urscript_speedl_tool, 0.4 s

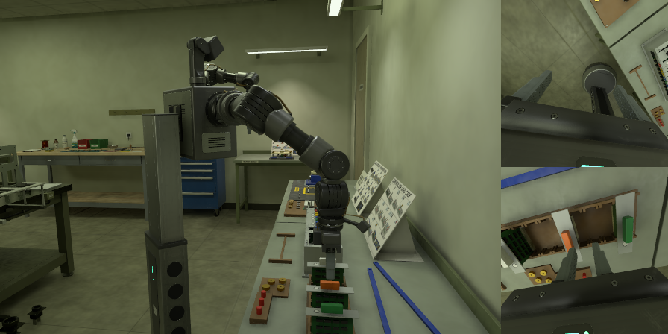R 203 429 971, 0 100 0, -16 0 -99, 28. L 20 127 2139, 0 100 0, 49 0 -87, 110. Base. Camera 605, 0 15 99, 100 2 0

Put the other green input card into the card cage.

speedl(in_tool([0.002, 0.178, 0.029, 0.00, 0.00, 0.00]), a=5) # right
rq_move(190) # right
speedl(in_tool([0.000, 0.000, 0.000, 0.00, 0.00, 0.00]), a=5) # left
rq_move(0) # left
set_base([0.000, 0.000, 0.000])
